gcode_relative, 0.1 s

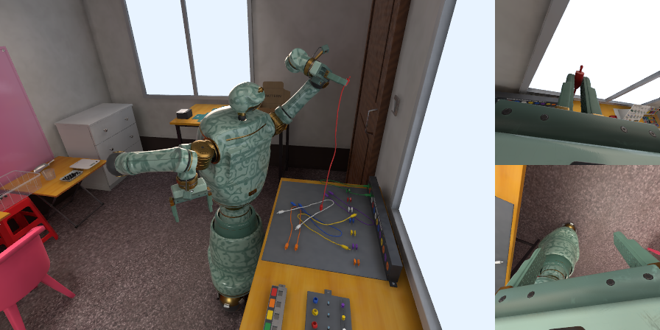R 298 -427 259, 0 1 -100, -36 -93 -1, 110. L 504 160 626, 94 14 -32, 26 -89 37, 12. Base. Camera 993 -800 860, -64 60 -48, 70 71 -5

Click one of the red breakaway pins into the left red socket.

T2 G91 G1 X-3.3 Y8.4 Z-8.3 A-0.1 B0.4 C-0.1 S0.0
